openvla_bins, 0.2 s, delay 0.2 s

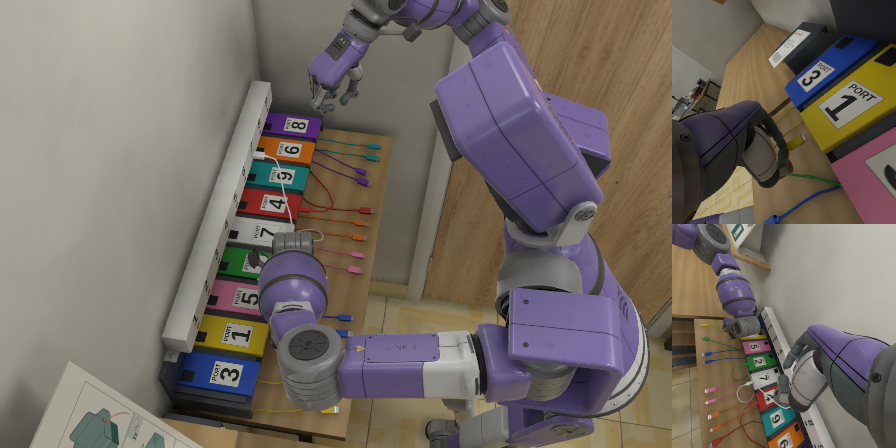R 1 -208 1146, 0 58 82, -81 48 -33, 4, tips 18 33 107, 18 61 108, 6 44 74, -10 40 66. L -86 242 1260, 11 56 82, 15 -83 54, 0, tips 18 -37 106, 19 -52 107, 7 -45 63, -11 -43 56. Base. Camera 2078, 0 -58 -82

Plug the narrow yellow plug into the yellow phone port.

128 128 128 128 128 128 11 128 128 128 128 128 128 128 128 128 128 128 128 126 128 128 128 128 128 1 128 128 128 128 128 128 128 128 128 128 128 128 128 128 128
